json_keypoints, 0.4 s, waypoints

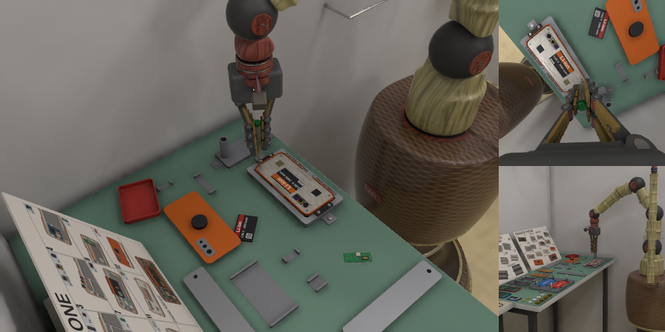R 510 -62 946, -1 0 -100, 92 -40 -1, 10. Base. Camera 843 512 1567, -33 -61 -72, -86 51 -4
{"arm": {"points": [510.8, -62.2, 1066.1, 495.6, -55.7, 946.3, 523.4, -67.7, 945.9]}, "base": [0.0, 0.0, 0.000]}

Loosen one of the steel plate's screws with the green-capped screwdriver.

{"arm": {"points": [510.4, -61.9, 1060.3, 499.9, -63.5, 940.3, 519.6, -60.0, 940.2]}, "base": [0.1, -0.2, 0.000]}
